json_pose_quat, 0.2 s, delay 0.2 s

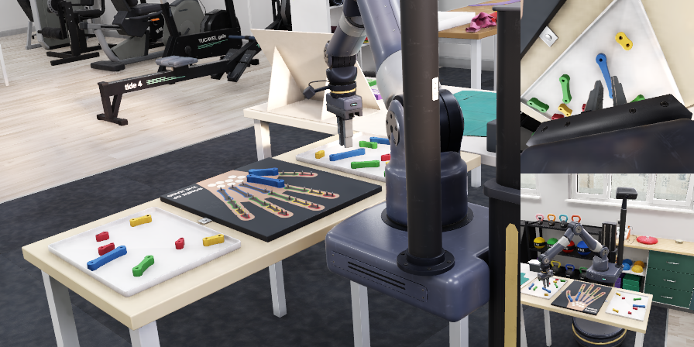R 531 -270 846, -1 1 -100, 94 -33 -1, 18. Base. Camera -728 968 1375, 75 -57 -32, -63 -77 -10
{"arm": {"position": [0.531, -0.270, 0.846], "rotation": [0.005, -0.815, -0.580, 0.000], "gripper": 0.018}, "base": [0.000, 0.000, 0.000]}

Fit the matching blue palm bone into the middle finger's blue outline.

{"arm": {"position": [0.532, -0.272, 0.841], "rotation": [0.003, -0.813, -0.582, -0.001]}}
